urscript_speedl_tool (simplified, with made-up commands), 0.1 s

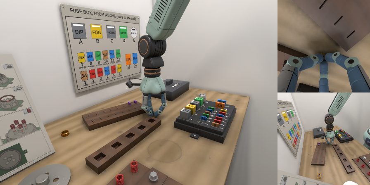R 44 266 540, 0 100 0, 70 0 72, 6, tips 0 -10 145, 10 6 146, -10 6 145. Base. Camera 282, -1 31 95, 100 4 0

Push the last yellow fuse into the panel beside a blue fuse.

speedl(in_tool([0.000, 0.000, -0.043, 0.00, 0.00, 0.00]), a=5)
rq_move(255)
set_thumb([0.000, 0.000, 0.000])
set_index([0.000, 0.000, 0.000])
set_middle([0.000, 0.000, 0.000])
set_base([0.000, 0.000, 0.00])
